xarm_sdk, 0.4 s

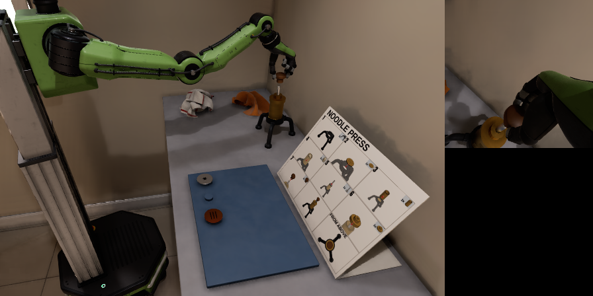R 768 -233 281, 1 -3 -100, 99 -11 2, 36, tips 16 20 124, 24 72 126, 6 71 125, -10 43 56. Base. Camera 51 -1072 701, 39 71 -58, 88 -48 0
arm.set_servo_cartesian([767.6, -233.5, 281.1, 179.0, 1.7, 83.5])
arm.set_gripper_position(322)
arm.move_thumb(16.0, 20.1, 124.3)
arm.move_index(24.0, 71.8, 125.7)
arm.move_middle(6.2, 71.2, 125.4)
arm.move_ring(-10.3, 43.4, 56.1)
base.move(0.0, 0.0, 0.0)

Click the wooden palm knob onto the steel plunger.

arm.set_servo_cartesian([766.8, -234.8, 264.1, 178.8, 1.3, 82.7])
arm.set_gripper_position(193)
arm.move_thumb(17.2, 33.8, 121.4)
arm.move_index(22.7, 64.4, 124.5)
arm.move_middle(6.1, 63.9, 123.4)
arm.move_ring(-10.3, 43.5, 56.1)
